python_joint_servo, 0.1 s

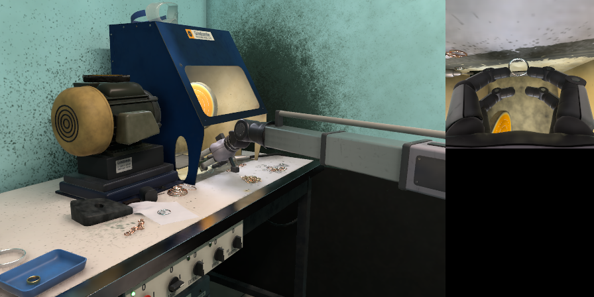R joints 64 189 192 10 -36 -103, 534 -943 35, 45 -68 -58, 84 55 0, 24, tips 18 -21 131, 18 19 131, -18 16 130, -18 -16 130. Torso joints 608. Camera 743 400 375, -19 -96 -20, -98 20 0
arm.servo_j([1.121, 0.189, 0.192, 0.179, -0.632, -1.791])
arm.gripper.move(0.024)
arm.move_thumb(0.018, -0.021, 0.131)
arm.move_index(0.018, 0.019, 0.131)
arm.move_middle(-0.018, 0.016, 0.130)
arm.move_ring(-0.018, -0.016, 0.130)
torso.move(0.608)

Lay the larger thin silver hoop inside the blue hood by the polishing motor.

arm.servo_j([1.118, 0.201, 0.204, 0.162, -0.670, -1.776])
arm.gripper.move(0.021)
arm.move_thumb(0.018, -0.019, 0.130)
arm.move_index(0.018, 0.017, 0.130)
